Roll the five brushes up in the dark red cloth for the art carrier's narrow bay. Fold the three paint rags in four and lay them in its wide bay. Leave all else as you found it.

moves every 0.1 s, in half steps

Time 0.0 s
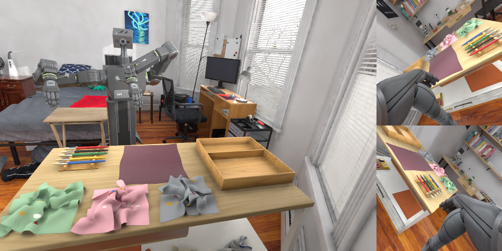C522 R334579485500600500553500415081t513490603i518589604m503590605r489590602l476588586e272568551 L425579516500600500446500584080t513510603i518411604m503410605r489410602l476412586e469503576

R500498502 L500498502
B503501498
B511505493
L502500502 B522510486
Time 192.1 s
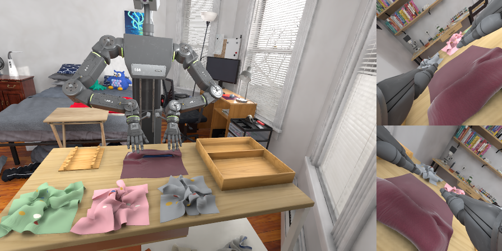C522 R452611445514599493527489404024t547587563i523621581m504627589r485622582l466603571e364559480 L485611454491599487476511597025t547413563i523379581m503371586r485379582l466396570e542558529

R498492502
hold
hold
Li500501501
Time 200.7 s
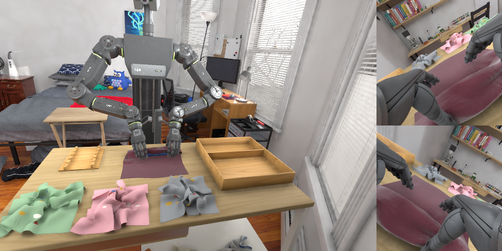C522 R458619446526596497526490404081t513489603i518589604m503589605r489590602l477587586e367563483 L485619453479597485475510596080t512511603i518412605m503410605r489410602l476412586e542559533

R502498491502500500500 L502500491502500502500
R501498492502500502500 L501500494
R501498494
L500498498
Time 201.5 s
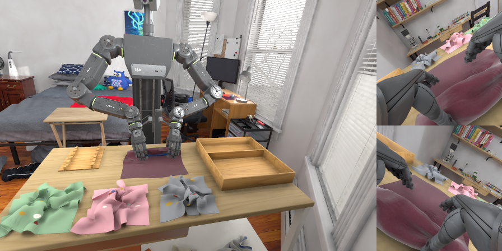C522 R458619445525597498526491404081t513489603i518589604m503589605r489590602l477587586e368562482 L485619452478597486475509596080t512511603i518412605m503410605r489410602l476412586e542559532

hold
hold
hold
hold
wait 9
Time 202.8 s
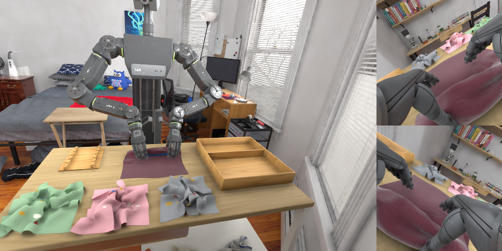C522 R458619445525597498526491404081t513489603i518589604m503589605r489590602l477587586e368562482 L485619452478597486475509596080t512511603i518412605m503410605r489410602l476412586e542559532

R500498500t500506501i500492501m500495500r500494500l500496502 L500498500t500490501i500506500m500506500r500505500l501504502
R499498496t500511501i500486501m500489500r500489500l500492504 L501498496t500484501i500511500m500511500r500511500l501508504
R501498494t499512501i500486501m500489500r500488500l500490505 L501498494t500485501i500512500m500512500r500512500l501508504
R501498492t499513500i500495500m500489500r500488500l500495502 L502498491t500494500i500505500m500512500r500512500l500507503
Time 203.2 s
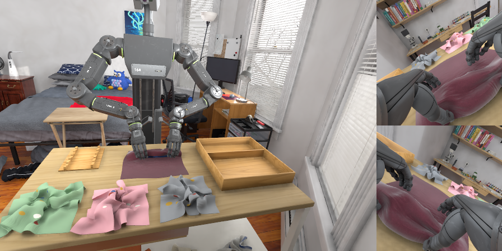C522 R458619444525597498526491404064t513500604i518575606m503579605r489578602l477578591e368562482 L485619451478597486475509596060t513496604i518424605m503422605r490422602l477420590e542559531

R502498491t500506500i500496500m500495500r500495500l500495501 L503498493t500496500i500505500m500505500r500505500l500506502
R502498491t500505500m500495500r500495500 L503498493i500504500m500505500r500505500l500503501
R503498493t500504500i500499500m500499500r500495500l500495501 L501498494t500493500m500499500r500505500l500506501
R501498494t500510500i500497500m500498500r500495500 L501498492t500499500m500502500r500502500l500502500
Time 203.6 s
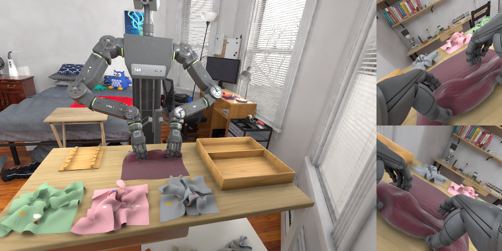C522 R459619443525597498526491404054t513507604i518573606m503573606r490571602l477572592e369562481 L486619450478597486475509596051t513492604i518428605m503426605r490429602l477427592e542559531

R501498494t500502500i500499500r500498500l500499500 L501498492
R501498492t500499500m500498500r500502500l500502500 L502498491
R502498491t500496500 L503498493l500499500
R502498491 L503498493
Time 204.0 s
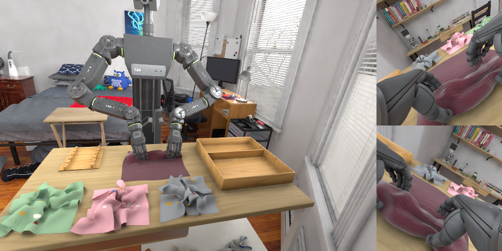C522 R459618441525597498526491404052t513507604i518571606m503572606r490572602l477574592e369561481 L486618448478597486475509596052t513493604i518428605m503428605r490428602l477426591e542559530

R503498493 L501498494
R501498494t500499500 L501498494
L501498496
hold
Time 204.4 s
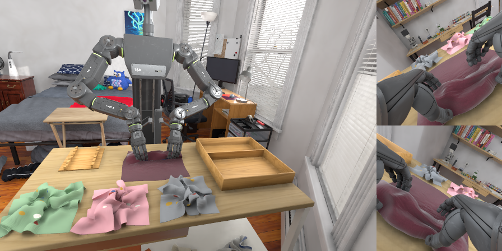C522 R459618440525597498526491404053t513506604i518571606m504572606r490572602l477574592e370561480 L487618447478597486475509596052t513493604i518428605m503428605r490428602l477426592e541558529

L500498500
R500498502t500501500
hold
hold
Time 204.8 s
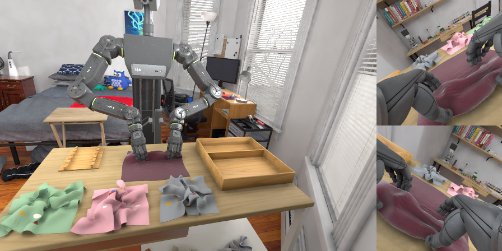C522 R459618440525597498526491404053t513506604i518571606m504572606r490572602l477574592e370561480 L487618447478597486475509596052t513493604i518428605m503428605r490428602l477426592e541558529

Rt500495500i500506500m500506500r500506500l500505498 Lt500505500i500495500m500495500r500494500l500495499
Rt500492500i500509500m500509500r500509500l500508497 Lt500509500i500491500m500491500r500491500l500493498
Rl500506498 Lt500508500l500494498
Lm500496500
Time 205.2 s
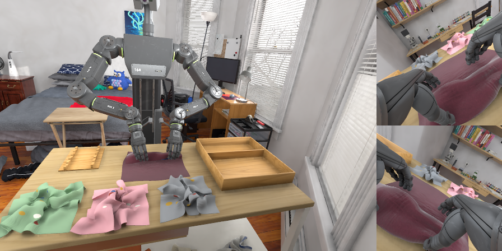C522 R459618440525597498526491404068t513499604i518580606m503580606r489580602l477581589e370561480 L487618447478597486475509596069t513501604i518420605m503420605r489420602l477419590e541558529

Rl500501500
hold
R498498502 L498498502
R499498504 L499498504
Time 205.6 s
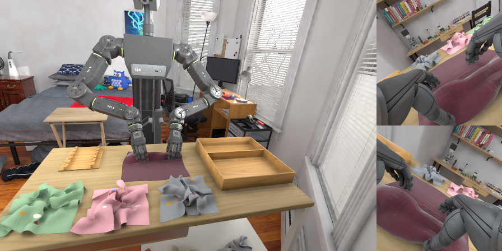C522 R459618440525597498526491404069t513498604i518580606m503580606r489581602l477581590e370561480 L487618447478597486475509596070t513502604i518419605m503419605r489419602l477419589e541558529

L499496504e503494493
R499496504 L499496504
R498492502 L500492502502500498500
R496486499500500502500 L500486500
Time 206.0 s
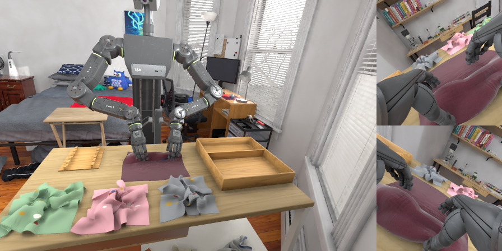C522 R459618440525597498526491404069t513498604i518580606m503580606r489581602l477581590e369561480 L487618447479597486475509596070t513502604i518419605m503419605r489419602l477419589e542558528

R493478493501500504500 L504478497503500495500
R490468488501502508500e496478478 L505468493505500493500
R487460484502502510500 L506462491507500493500
R487458482502502510500 L508458488506500491500
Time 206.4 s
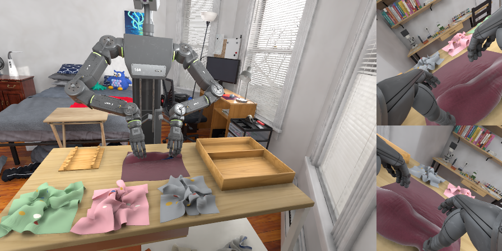C522 R458613438521598499525493403069t513498604i518580606m503580606r489581602l477581590e369559478 L488613446482598489475507597070t513502604i518419605m503419605r489419602l477419589e543556526

R487460484502500510500 L506460489507500493500
R490468488499500508500 L506466491505500493500
R492476491499500506500 L503476495
hold
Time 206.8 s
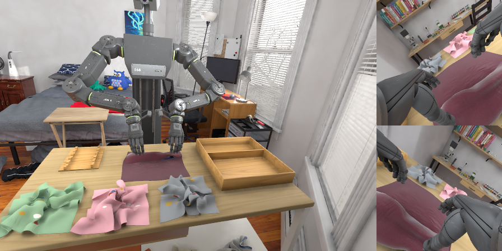C522 R456608436517599499525494403069t513498604i518580606m503580606r489581602l477581590e368556475 L489608445486599491475505597070t513502604i518419605m503419605r489419602l477419589e544553524

R498494498500500502500
hold
R498498502
hold
R498500500t500503500i500498500m500498500r500498500l500497501 L500498498t500497500i500504500m500503500r500502500l500502501
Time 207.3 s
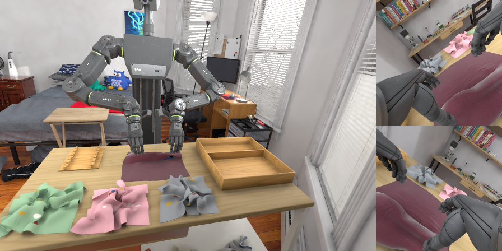C522 R456607436517599499526495403069t513498604i518580606m503580606r489581602l477580590e368555475 L489608445486599491475505597070t513502604i518419605m503420605r489419602l477419589e544553523

R497500486500500502500t500509500i500493500m500492500r500492500l500492502 L504500487502498498500t500491500i500509500m500508500r500508500l500507502
R495500471501500506500t500512500i500489500m500489500r500488500l499488502 L509500474503498495500t500488500i500513500m500512500r500512500l500511502
R492502447502500510500t500512500i500489500m500488500r500488500l499490500 L518502454506498491500t500488500i500513500m500512500r500512500
R489504429503500514500t500505500i500494500m500493500r500494500l499497499 L523504437510500488500t500498500i500501500m500501500r500506500l500505500
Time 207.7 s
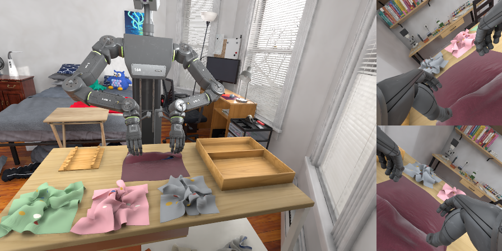C522 R455608430513599500526497403045t513511605i518568606m503568606r490568602l477566592e369554473 L491608440489599493474504597044t513490605i518434605m503432605r490432602l477430592e542552521

R489504421503500516500t500505500i500499500m500499500r500495500l500499499 L526504430510500488500t500493500i500503500m500501500r500505500l500505500
R490506423503500514500t499500500i500498500m500498500r500498500e537476469 L524506430510500488500t500497500i500503500m500504500e471480442
R494508434502500512500t500499500i500499500m500499500r500497500 L522508443508500490500t500496500m500505500
R496510446502500510500t500505499i500496499m500497499 L518510452507500493500t500499500i500501500m500501500
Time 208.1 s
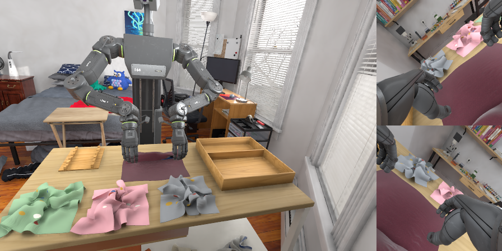C522 R453610417505600502526501403042t512512605i518567606m504566606r490565602l477566592e375551468 L495610429495600500475499597038t513486605i518436605m503435605r490435602l477434592e538550512

R500514455504500509500t500502500i500498500m500497500 L515514461507500495500t500493499i500504499m500501499
R501518463503500507500t500504500i500498500m500498500 L512518465505500495500t500499500i500501500m500502500
R500520467503500507500t501508499i500495499m500497499 L511520470505500495500t500496500i500502500
R501520471t500501500i500499500m500499500 L507520474506500497500t500502500i500498500
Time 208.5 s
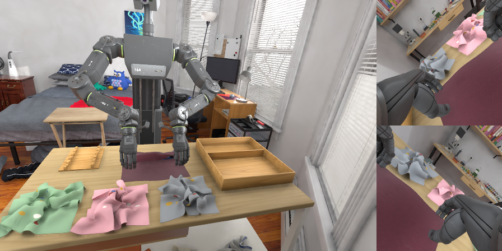C522 R453613411501600504526504403031t513519604i518562605m504563605r490564602l477566592e380550466 L497613423498600503475496597033t513483604i518438605m503436605r490435602l477434592e533549507

R500518480501500504500t500498500 L507516480i500499500
R499512486 L506512487504500497500
R499506492500500502500m500501500 L503506493
R500502498
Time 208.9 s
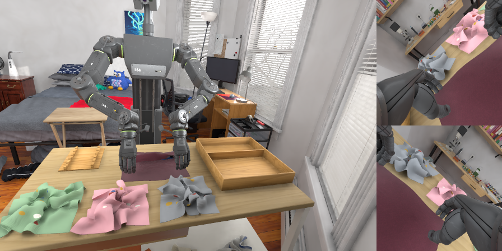C522 R453615408499600505526505404036t513515604i518563605m504563605r490564602l477566592e384550466 L498615420499600506475494597035t513485604i518437605m503437605r490435602l477434592e530549504

hold
hold
hold
R500504500 L500504498
R500508498 L501510496
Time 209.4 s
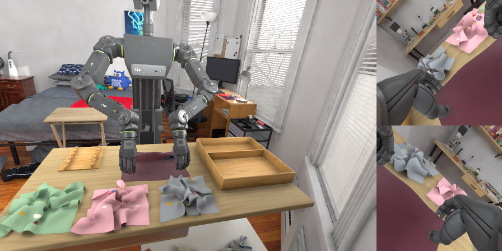C522 R453615408499600505526505404036t513515604i518563605m504564605r490564602l477566592e384550466 L498615420499600505475494597035t513485604i518437605m503437605r490435602l477434592e530549504

R501516496 L502518491
R501522494 L502522489
R503522493 L502520489
R501518494 L503516493
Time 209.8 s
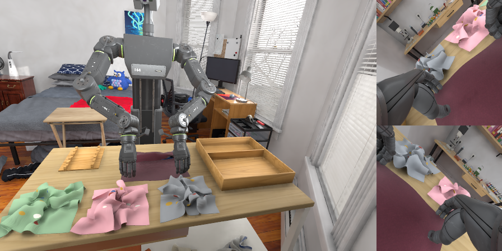C522 R454619407499600505526505404036t513515604i518563605m504564605r490564602l477566592e386551466 L499619418499600506475494597035t513485604i518437605m503437605r490435602l477434592e527550503

L501510496
R500504500
hold
hold
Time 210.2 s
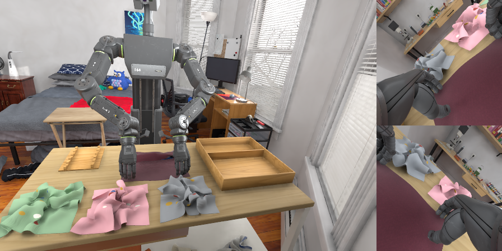C522 R454620406499600505526505404036t513515604i518563605m504564605r490564602l477566592e387551467 L499620417499600506475494597035t513485604i518437605m503437605r490435602l477434592e526550502

hold
hold
R500500502 L500500502
R500504502
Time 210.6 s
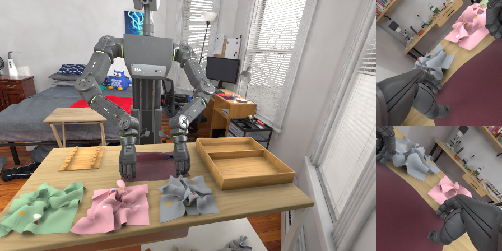C522 R454620406499600505526505404036t513515604i518563605m504564605r490564602l477566592e388551467 L499620417499600505475494597035t513485604i518437605m503437605r490435602l477434592e526550502

R500506502 L499502504
R499506504
R499506504 L498502502
R498506502
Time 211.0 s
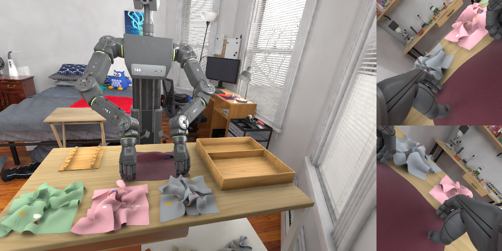C522 R454621406499600505526505404036t513515604i518563605m504564605r490564602l477566592e388551467 L499621418499600505475494597035t513485604i518437605m503437605r490435602l477434592e526551503

R498506502
R498506502 L500500502
L500502502
hold
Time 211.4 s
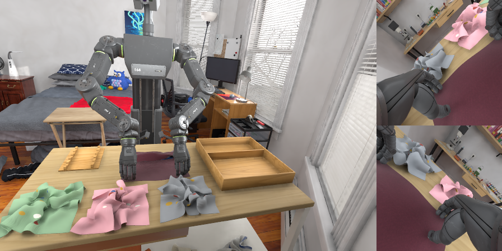C522 R454622406499600504526505404035t513515604i518563605m504563605r490564602l477566592e388552467 L499621418499600505475495597035t513485604i518437605m503437605r490435602l477434592e525551502

Ri500501500
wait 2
R498504502500500500500 L498502502498500500500
R499506504496500499500i500502501 L499506504494500499500
R499506504491500498500 L499508504489500498500
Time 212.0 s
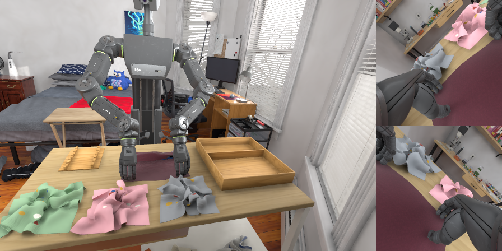C522 R454622406500600504526504403035t513515604i518563605m503563605r490564602l477566592e388552467 L499622418499600504475495597035t513485604i518437605m503437605r490435602l477434592e525551503

R497506505489500498500m500501501 L499510504487500496500
R499506504489500498500 L501508504489500496500m500499500
L500506502
Ri500502500 L500504502
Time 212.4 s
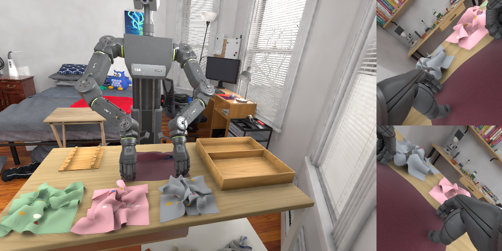C522 R454622407501600498526497403036t512515604i518564606m503564606r490564602l477566592e387553468 L499622418501600498475502597035t513485604i518437605m503436605r490435602l477434592e526552504

hold
R498506500t500500501i500499500 Lt500500501
Rm499501500 L500506502
hold
Rm499500500
Rm501499500
Rt500499500
L500506502498500500500
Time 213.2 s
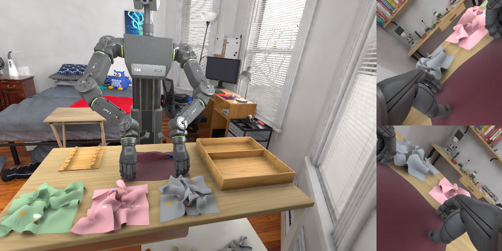C522 R454622407501600498526498403035t512515605i518564606m503564606r490564602l477566592e387553468 L499622418501600498474502597035t512485605i518437605m503436605r490435602l477434592e526552504

hold
hold
Rt500502500i500496499m500497499r500497500l500497500 L500506502500500500500t500497500i500502500m500502500r500503500l500503500
R498506500504502501500t500505500i500493500m500494500r500495500l500495500 L500506500504500501500t500495500i500504500m500505500r500505500l500506500
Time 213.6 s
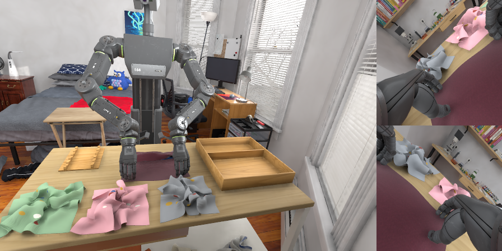C522 R454622407501600498526498403035t513515604i518563606m504563605r490563602l477566592e387553468 L499622418500600498475502597035t512484605i518437605m503436605r490436602l477435592e526553505

R498506500507502503500i500494500r500495500l500495500 L502506500506500501500i500504500r500505500
R500504498507500503500i500495500m500495500r500495500l500495500 L502504500506500501500t500495500i500504500m500505500r500505500l500506500
R500506500t500504500i500494500m500495500r500495500l500495500 L502504500t501494500i500504500m500505500r500505500l500505500
Rt500504500i500494500m500495500r500495500l500495500 Li500504500r500505500l500505500
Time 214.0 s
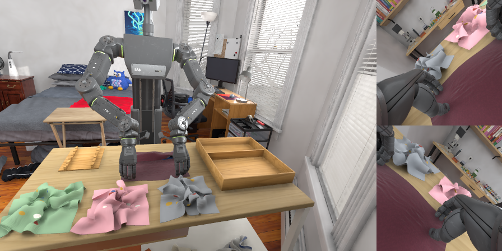C522 R454622406500600501526501403023t513520604i518556606m504556605r490557602l477559592e388553468 L499622418500600501474499597025t512481605i518442605m503442605r490443602l476442592e525552504

Rt500504500i500494500m500495500r500495500l500495500 Lt500494499i500504500m500505500r500506500l500505500
Rt500505500i500494500m500495500r500494500l500495500 Lt500494499i500504500m500505500r500506500l500505500
Rt500504500i500494500m500495500r500494500l500495500 Li500504500m500505500r500506500l501505500
Rt500505500i500494500m500495500r500494500l500495500 Lt500496500i500504500m500505500r500506500l501505500
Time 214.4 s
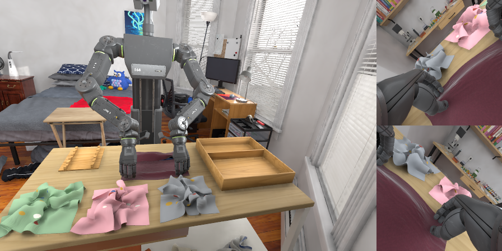C522 R454622406500600501526501403012t513525605i518549606m504550605r490550602l477553592e388553468 L499622418500600501474499597016t513476604i518446605m503448605r490450602l477449592e525552504

Rt500505500i500493500m500495500r500494500l500495500 Lt500496500i500504500m500505500r500506500l500505500
Rt500505500i500493499m500495500r500494500l500495500 Lt500496500i500505500m500505500r500506500l500505500
Rt500505500i500493498m500495500r500494500l500495500 Lt500495500i500505500m500505500r500506500l500505500
R499504504t500505500i500494498m500495500r500494500l500495500 Lt500495500i500506500m500505500r500506500l500505500
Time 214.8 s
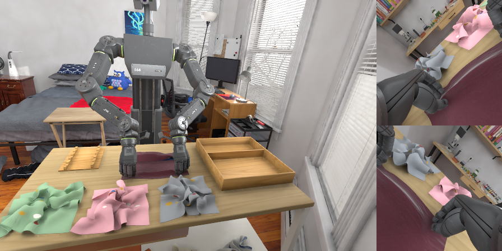C522 R454622406500600501526501403000t513530605i518541605m504544605r489543603l477546592e388553468 L499622418500600501474499597008t513473605i518449606m503454605r489457603l477455592e525552504

Rt500506500m500495500l500495500 Lt500495500i500507500m500505500r500505499l500505500
R498506502t500507500m499500500l500495500 Lt499494500i500508499m500505500
Rt500509499m500501499 L500504502t499493500i500503499m500506500
Rt500510498i499501500m500499499 L500504502t500493500i500499499
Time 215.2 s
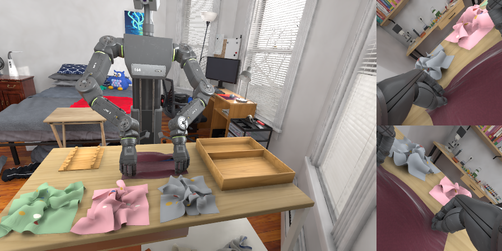C522 R454622407500600501526501403000t512532606i518540605m503542605r489539603l477541592e388552468 L499622418500600501474499597000t513469606i518454606m503459606r489462602l476460592e525552504

Rt502521492i498493497m500494498 Lt500489496i499507498m500503498
Rt505533481i498484492m501490495 Lt503473487i499517494m501508495
Rt507540471i498477487m501488493 Lt505461476i498525490m502512493
Rt508537473i498477487 Lt506457471i497525487m502513492
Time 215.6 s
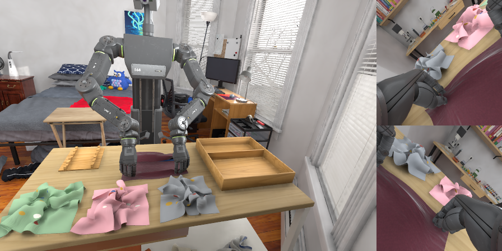C522 R454622406500600501526501403000t511542603i517541605m502540605r489539603l477540592e388553468 L499622418500600501474499597000t513469606i520457606m502459606r489462602l477460592e525552504

Rt508533476 Lt506457472
Li497524487m502514492
Ri497479488
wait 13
R500496502
R499492504
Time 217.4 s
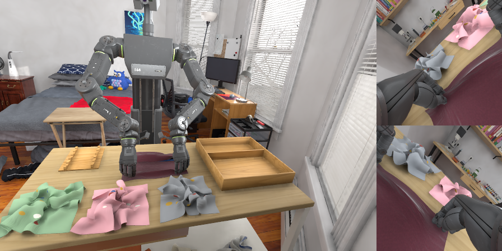C522 R454622406500600501526501403000t512543602i518540605m504541605r489539603l477540592e388553468 L498622418500600501474499597000t513468605i518456606m504459606r489462602l477460592e525552504

R498488502
R500484502
R500486502
hold
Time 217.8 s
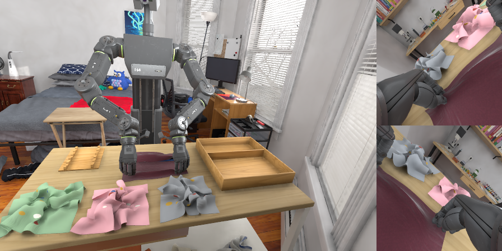C522 R454620407500600501526501403000t512543602i518540605m504541605r489539603l477540592e387552467 L498622418500600501474499597000t513468605i518456606m504459606r489462602l477460592e525552504

R500496502
Rt503509495i499493497m500497498r500503500l500501500
Rt501506496i500495498m500498499l500504500
Rt501504497i500497499m500498499
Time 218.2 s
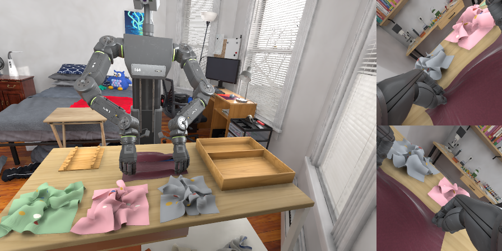C522 R454620407500600501526501403000t512541602i519540605m503541605r489541602l477541592e387552467 L498622418500600501474499597000t513468605i518456606m504459606r489462602l477460592e525552504

Rt500500499i500499500m499500500
Rt499497500i500502501m499503501r500504500l499503501
Rt499486502i500511503m499513502r500510500l498509501
Rt499475501i502521502m498521501r500518500l499517501
